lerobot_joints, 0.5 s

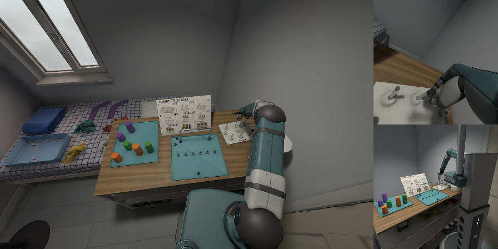R joints 8 70 67 7 0, 770 -82 138, -1 0 -100, 99 -14 -1, 5, tips 15 32 124, 16 59 126, 7 45 62. Torso joints 815. Base. Camera 14 188 959, 59 12 -79, 20 -98 0
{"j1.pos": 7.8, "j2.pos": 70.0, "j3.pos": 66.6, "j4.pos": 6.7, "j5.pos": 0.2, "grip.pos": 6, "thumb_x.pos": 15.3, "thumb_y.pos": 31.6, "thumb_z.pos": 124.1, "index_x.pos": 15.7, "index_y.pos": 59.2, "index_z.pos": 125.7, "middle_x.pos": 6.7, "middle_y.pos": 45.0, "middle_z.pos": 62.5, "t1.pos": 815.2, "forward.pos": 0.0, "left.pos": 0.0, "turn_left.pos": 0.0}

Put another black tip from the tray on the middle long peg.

{"j1.pos": 7.9, "j2.pos": 72.1, "j3.pos": 62.9, "j4.pos": 7.9, "j5.pos": 0.2, "grip.pos": 0, "thumb_x.pos": 16.3, "thumb_y.pos": 41.8, "thumb_z.pos": 121.4, "index_x.pos": 17.6, "index_y.pos": 48.9, "index_z.pos": 122.5, "middle_x.pos": 6.7, "middle_y.pos": 45.0, "middle_z.pos": 62.3, "t1.pos": 815.2, "forward.pos": 0.0, "left.pos": 0.0, "turn_left.pos": 0.0}
